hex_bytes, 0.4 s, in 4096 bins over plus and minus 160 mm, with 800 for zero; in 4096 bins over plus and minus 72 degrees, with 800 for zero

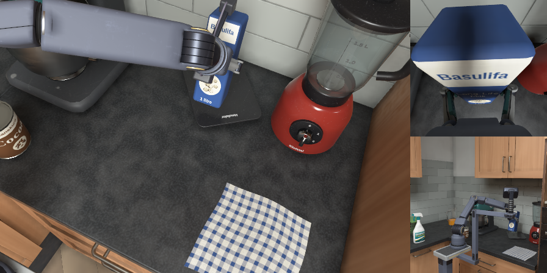R 62 478 505, 24 71 66, 93 2 -36, 67. Camera 1595, 6 84 54, 100 -7 0

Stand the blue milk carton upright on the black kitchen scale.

8458879F77F79817DE5B2
